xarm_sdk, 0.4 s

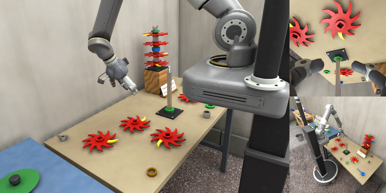R 511 -22 213, -17 -42 -89, 91 -41 2, 54, tips 0 -39 162, 30 125 157, 0 38 165, -30 125 157. Base. Camera -100 721 601, 53 -75 -41, -83 -56 -6
arm.set_servo_cartesian([510.7, -21.5, 213.0, 178.8, 26.7, 65.4])
arm.set_gripper_position(299)
arm.move_thumb(0.0, -39.2, 162.4)
arm.move_index(30.3, 124.6, 156.9)
arm.move_middle(0.0, 37.7, 164.6)
arm.move_ring(-30.3, 125.0, 156.6)
base.move(0.0, 0.0, 0.0)

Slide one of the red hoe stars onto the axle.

arm.set_servo_cartesian([532.1, 66.1, 175.9, 178.9, 27.9, 76.8])
arm.move_thumb(0.0, -39.4, 162.4)
arm.move_index(30.3, 124.8, 156.7)
arm.move_middle(0.0, 37.2, 164.2)
arm.move_ring(-30.3, 125.1, 156.7)
